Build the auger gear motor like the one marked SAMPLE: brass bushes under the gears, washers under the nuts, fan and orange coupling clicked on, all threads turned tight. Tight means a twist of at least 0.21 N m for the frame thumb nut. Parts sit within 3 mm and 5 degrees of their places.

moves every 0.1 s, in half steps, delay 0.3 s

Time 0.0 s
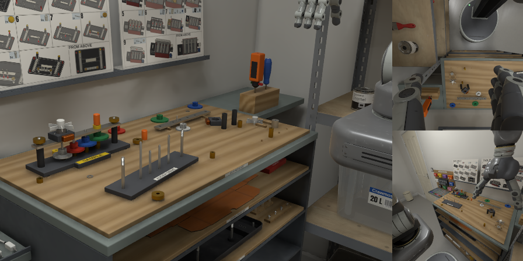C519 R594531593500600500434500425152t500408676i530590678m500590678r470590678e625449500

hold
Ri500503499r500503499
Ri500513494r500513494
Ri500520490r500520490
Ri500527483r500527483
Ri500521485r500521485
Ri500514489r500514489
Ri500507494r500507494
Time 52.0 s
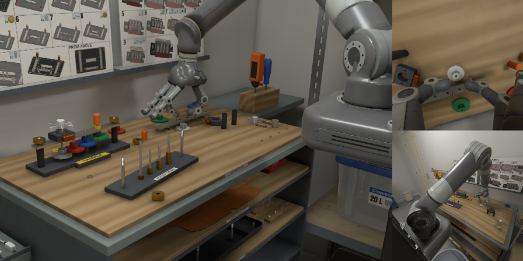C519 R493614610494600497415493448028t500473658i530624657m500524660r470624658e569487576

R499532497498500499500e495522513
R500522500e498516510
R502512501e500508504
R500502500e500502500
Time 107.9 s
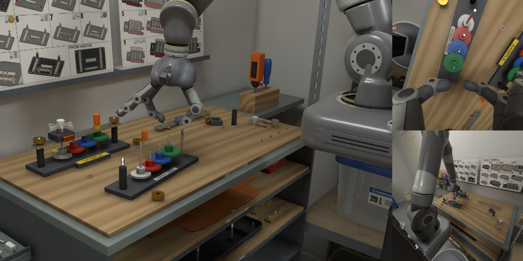C519 R487595537492600502404492528026t500474658i530625657m500523660r470624657e563458531

R559512607
R557514606500502500500
R556514608500504500500
R558516609
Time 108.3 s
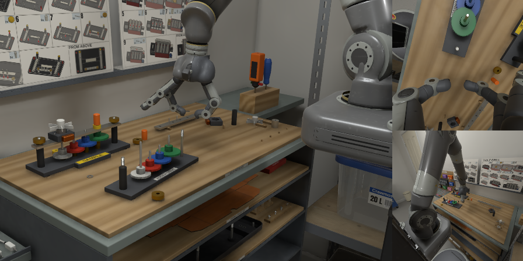C519 R501598561493600502405493530026t500474658i530625657m500523660r470624657e571458540

R557516606
R557518606500502500500e530522552
R556518608e531526554
R556520608503504499500e528530551
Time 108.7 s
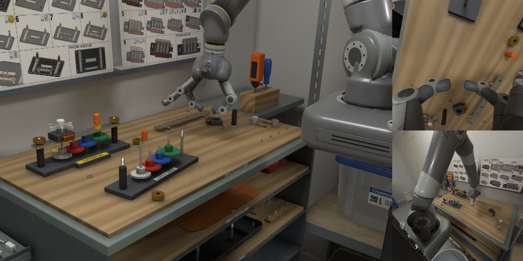C519 R513601585493600502405493531026t500474658i530625657m500523660r470624657e577461549

R557520606e527532550
R554520599e526532548
R548520587500502500500e522532542
R537518567
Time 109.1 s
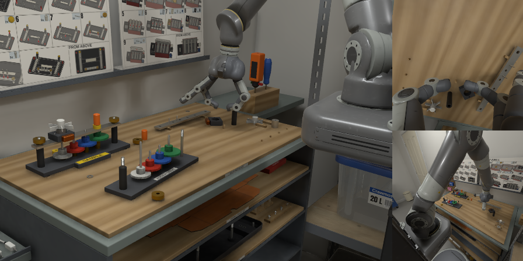C519 R528606612493600502406493533026t500474658i530625657m500523660r470624657e586468564

R523512544
R510506522
R504502506
hold
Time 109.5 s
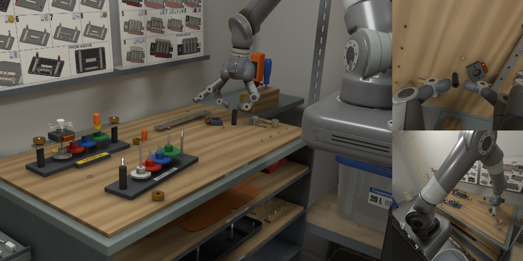C519 R536610628493600501406493534026t500474658i530625657m500523660r470624657e590475572

hold
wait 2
R500512500
R500526500
R500536500
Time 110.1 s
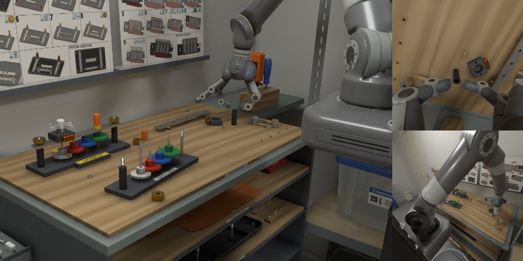C519 R537610628493600502406493534026t500474658i530625657m500523660r470624657e590475572

R500536500
R500530500
R500520500
R498510499502500501500
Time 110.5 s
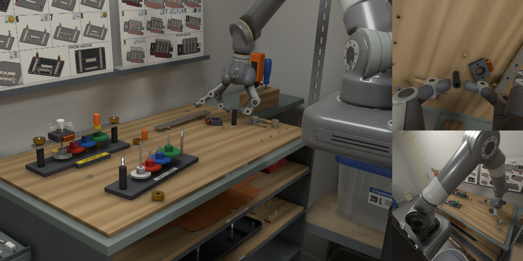C519 R537616628494600502406493534026t500474658i530625657m500523660r470624657e588479575

hold
R501500498
hold
Rt500504500m500496500
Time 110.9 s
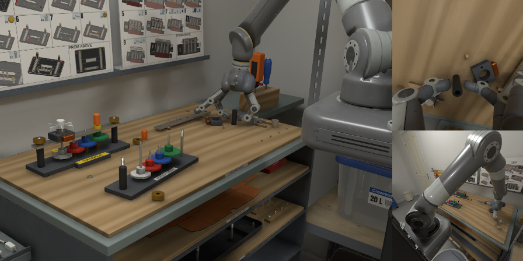C519 R537620628493600502406493534026t500474658i530625657m500523660r470624657e588480576

Rt500505500m500495500
Rm500495500
Rt500504500m500495500
Rt500503500m500495500
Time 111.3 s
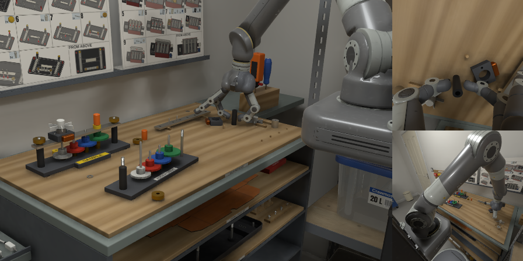C519 R537620628493600503406493534022t500476658i530625657m500521660r470624657e588480576

Rt500503500m500495500
Rt500500499i500499500m500498498r500499501
Ri500496503m500497498r500496504
R500500500t500502499i500495505m500495498r500494505
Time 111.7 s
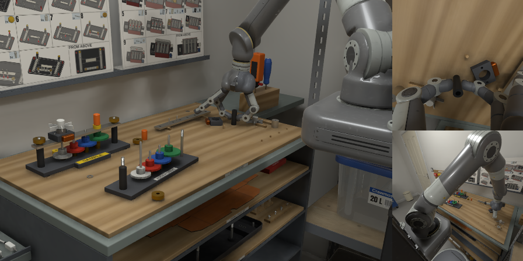C519 R537620628493600503406493534013t500479658i530625657m500516661r470624657e588480576

R500492500t500503499i500497503r500494505
R500484500i500499501m500496499r500496503
R500480500i500498502
R498478495
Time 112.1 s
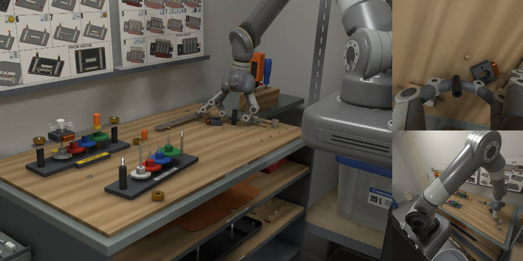C519 R537620628493600503406493534013t500479658i530618663m500515660r470618663e588480576

R489472480m500496498r500502498
R480468459
R466464431
R455462410
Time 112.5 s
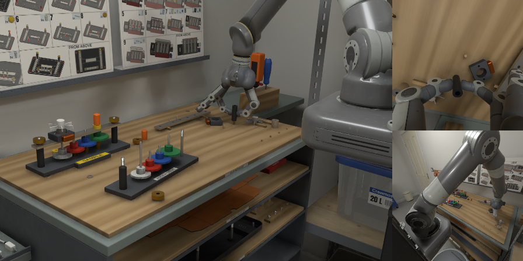C519 R536614626493600503406493534013t500479658i530616665m500515661r470612668e588476573

R451462399
R450466397
R449470394
R447470393e482472449
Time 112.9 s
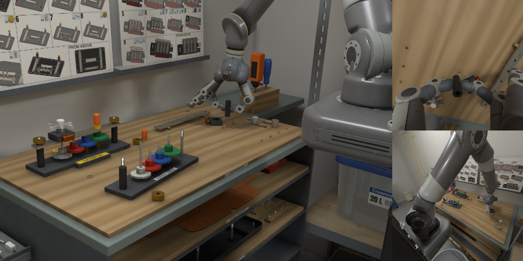C519 R527606608493600503406493534013t500479658i530616665m500515661r470610669e584467561

R447472393
R449474394
R447476393
R445478392
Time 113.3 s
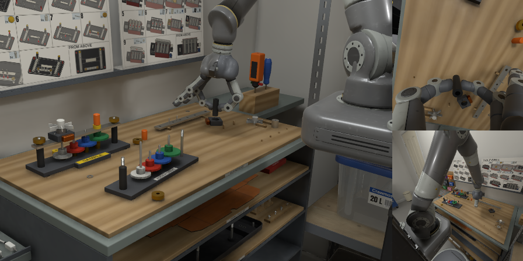C519 R515600584493600503406493534013t500479658i530616665m500515661r470609669e579459548

R447480393
R449484394
R453488404
R460496420
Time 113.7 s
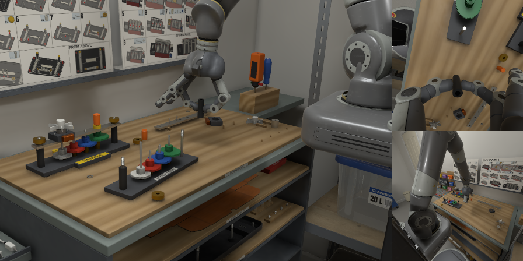C519 R505595564493600503406493534013t500479658i530616665m500515661r470609669e576456540

R473504445
R485510470
R494508489
hold
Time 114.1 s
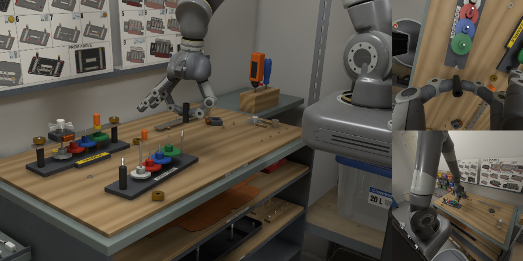C519 R495594543494600503406493534013t500479658i530616665m500515661r470609669e569456531

hold
R500504500
R500512500
R500514500
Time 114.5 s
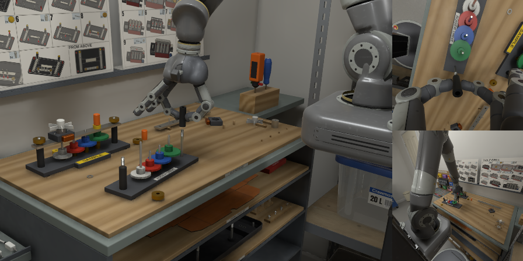C519 R494595541493600503406493534013t500479658i530616665m500515661r470609669e568456532

R502512501
R502512501
R500510500
hold
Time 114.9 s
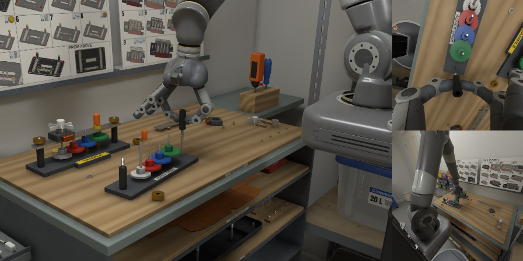C519 R494597541493600503406493534013t500479658i530616665m500515661r470609669e567457533

R500502500
hold
hold
R500510500
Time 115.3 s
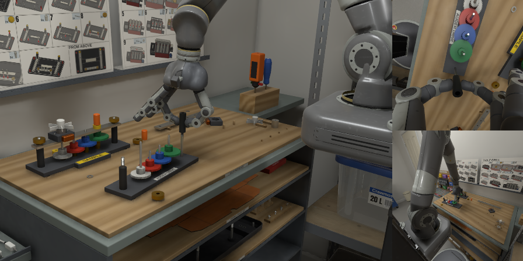C519 R494599541493600503406493534013t500479658i530616665m500515661r470609669e566458533

R500522500e488510512
R500534500e480516517
R499542502e474518515
R500546500e470520514
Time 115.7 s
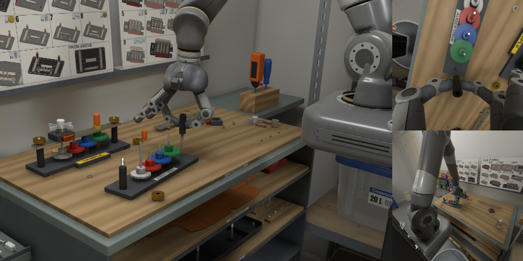C519 R494601541493600503406493534013t500479658i530616665m500515661r470609669e564459535

R500546500
R500540500
R500532500
R500520500
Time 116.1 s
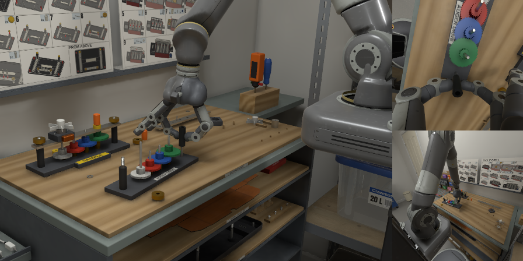C519 R494611541494600502406493534013t500479658i530616665m500515661r470609669e558463538

R500512500
hold
R500500500
hold
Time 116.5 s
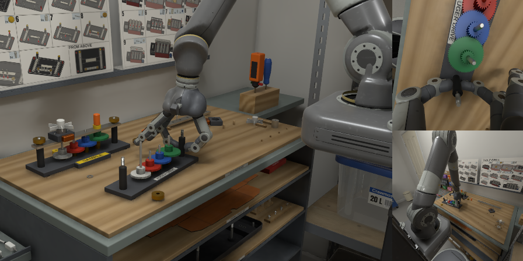C519 R494616541494600503406493534013t500479658i530616665m500515661r470609669e554466539

hold
Rt500502499m500497498r500505497
Rt500501500m500499500r500502499
Rt500499500m500501500r500499500
Rt500498500m500502500
Rt500496500m500503500r500498502
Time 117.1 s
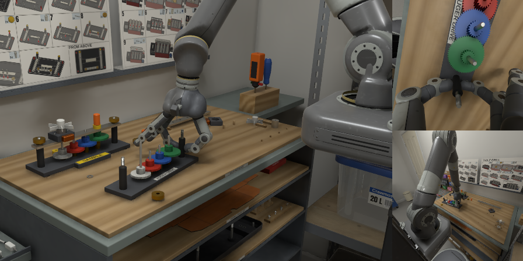C519 R494617541493600503406493534013t500479658i530616665m500515660r470611668e554466539

Rt500495500m500504500r500501500
Rt500491500i500504496m500510500r500508495
Rt500494500i500507494r500511492
Ri500507494m500506499r500511491
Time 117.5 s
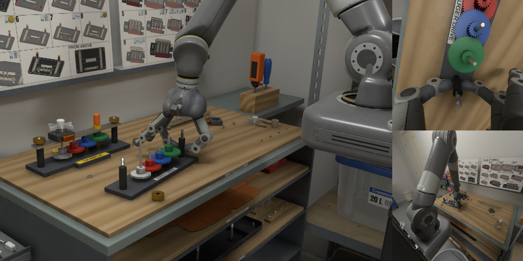C519 R494616541493600503406493534018t500477658i530616665m500518661r470609669e554466539

Ri500505495r500508493
Ri500503497r500505495
Rr500503497
R500498500
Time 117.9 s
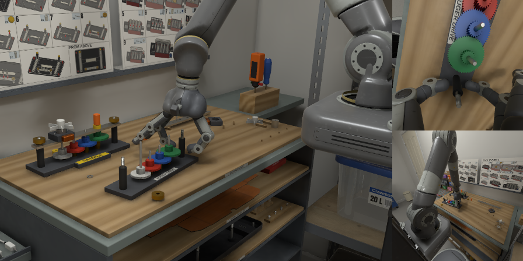C519 R494616541493600503406493534033t500471658i530621660m500527661r470619662e554466539

R500488500
R500474500
R502458501
R501448503
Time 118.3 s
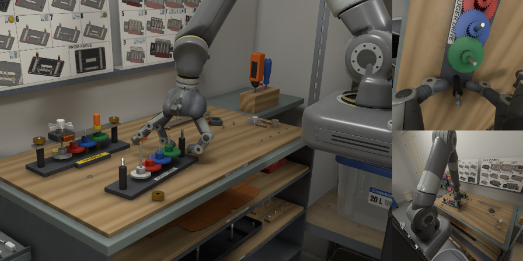C519 R494616541493600503406493534034t500470658i530624657m500527660r470624658e554466539

R500444506500502500500
R499448517500504500500
R500466552500506500500
R500486587499510497500
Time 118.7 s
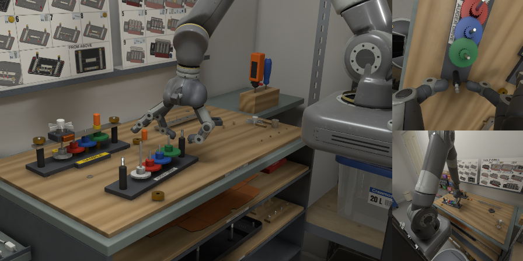C519 R494606542493600503406492534034t500470658i530624657m500527660r470624657e562460536

R498502608499514497500
R497508616500514500500
R499512617500514500500
R501514617500514500500e499534558
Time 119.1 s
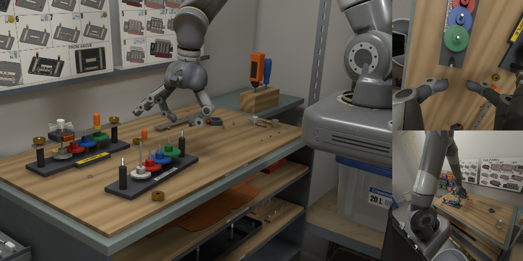C519 R494600552494600503408493538034t500470658i530624657m500527660r470624657e565460538

R501518617500512500500e499538560
R499518617502512501500e496540557
R498520614502512501500e493542553
R500522615500512500500
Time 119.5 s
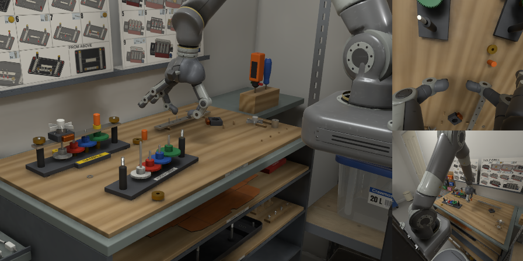C519 R493602578495600503413494548034t500470658i530624657m500527660r470624657e565466550

R500524615500512500500
R499526610502510501500
R500526598502508501500
R499524580502508501500
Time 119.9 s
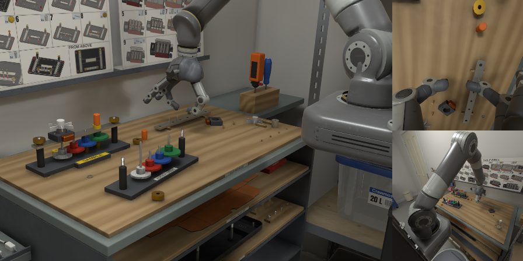C519 R493607604495600503417494556034t500470658i530624657m500527660r470624657e563476563

R498518556
R499512532
R499506513
hold
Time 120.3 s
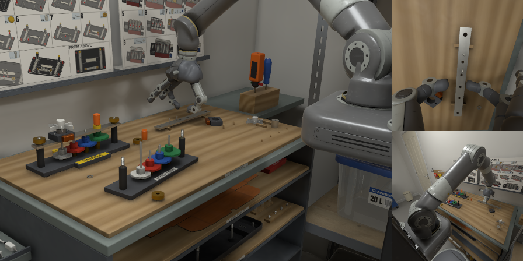C519 R493613628496600503422495562034t500470658i530624657m500527660r470624657e561491574

hold
hold
hold
R500512500
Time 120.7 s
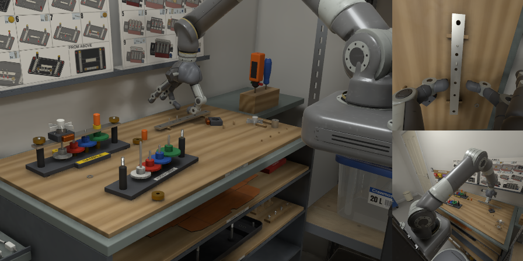C519 R493614630495600503422494562034t500470658i530624657m500527660r470624657e560492575

R503526499
R503534499
R501536498
R500530500
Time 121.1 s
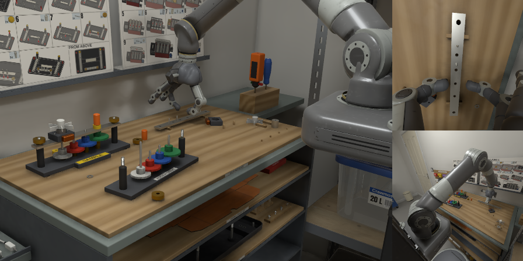C519 R493616630495600504422494562034t500470658i530624657m500527660r470624657e560492575

R500522500
R500510500
hold
R500502500
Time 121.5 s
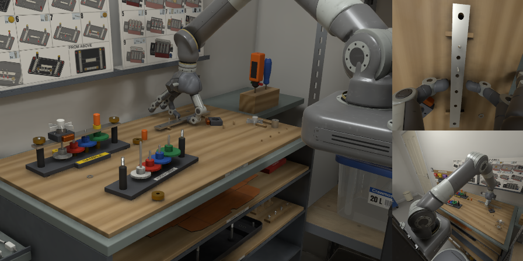C519 R493624630495600503422494562034t500470658i530624657m500527660r470624657e559497577

hold
Rt500504500m500496500
Rt500505500m500495500
Rm500495500
Rt500504500m500495500
Rm500495500
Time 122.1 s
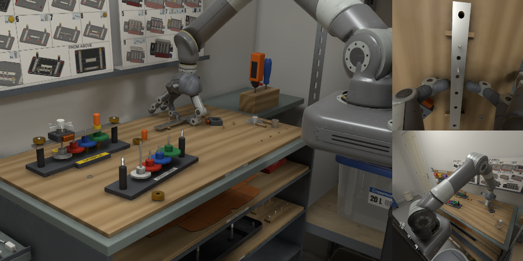C519 R493624630495600504422494562031t500471658i530624657m500525660r470624657e559497577

Rt500503500m500500501
Rt500500499i500499501m500497498r500499501
Rt500503498i500495504m500492496r500494505
Rt500505497i500492506m500488494r500493506
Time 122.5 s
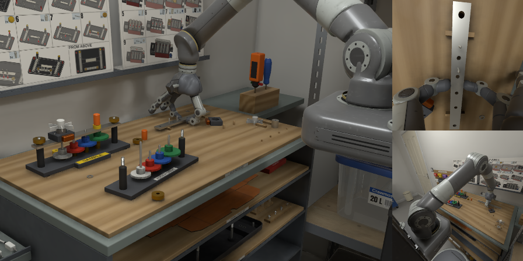C519 R493624630495600504422494562023t500474658i530624657m500521661r470624657e559497577

R500494500i500492506m500490495r500492506
R500484500t500507497i500492506m500489495r500492506
R499478497i500492505r500492506
R499476491i500492505r500492505
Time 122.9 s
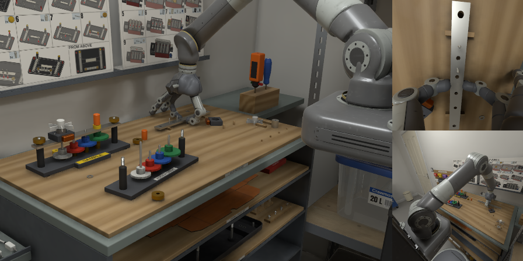C519 R493624630495600504422494562021t500475657i530618662m500519659r470619662e559497577

R497472471t500507498i500492505r500492505
R493468445i500494504r500492505
R487462417i500494504r500492505e504448460
R486460394500498500500t500507497i500494504r500492504e503442451
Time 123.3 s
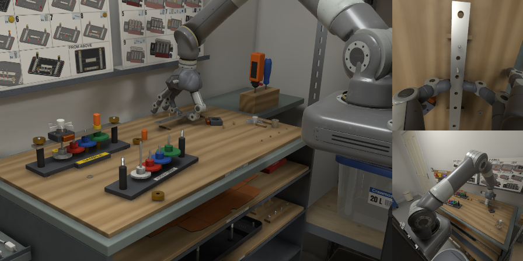C519 R493619627495600504422494562021t500475657i530608669m500519659r470607670e560492575

R485462385500496500500i500493504r500494503e500442444
R485464381499496497500i500493504r500496502e496446442
R484466378499496497500i500494503r500496502e496452442
R484468378498496499500
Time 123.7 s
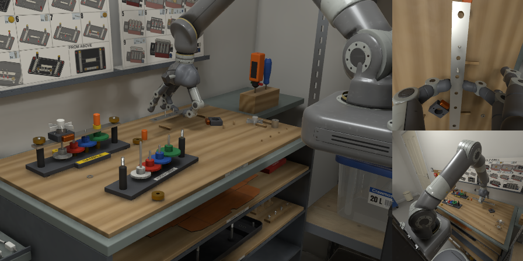C519 R490612609495600504421493561020t500475657i530601673m500519659r470599674e560483567

R484470378498496499500
R483472380498496499500
R484474378
R484476378498496499500
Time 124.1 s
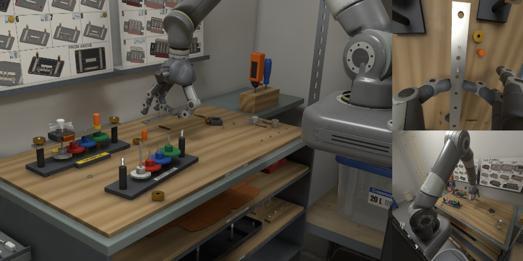C519 R487604582495600504419493559020t500475657i530595676m500519659r470595676e560471554

R484476378
R482478377500496500500
R483482376500496500500
R484484378498494499500
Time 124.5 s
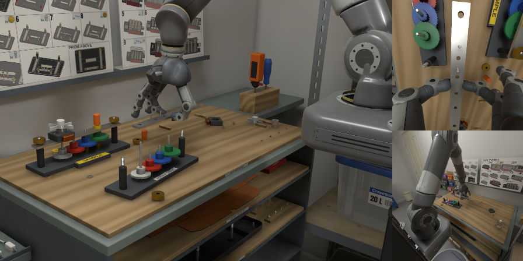C519 R483599555495600504418494557020t500475657i530595676m500519659r470595677e559464540

R486490390
R488496406498496499500e487502475
R492506436
R495510465
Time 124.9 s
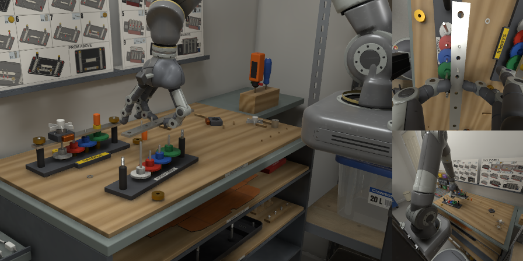C519 R479595528495600504416494554020t500475657i530595676m500519659r470595677e557460528

R497506486
hold
hold
hold
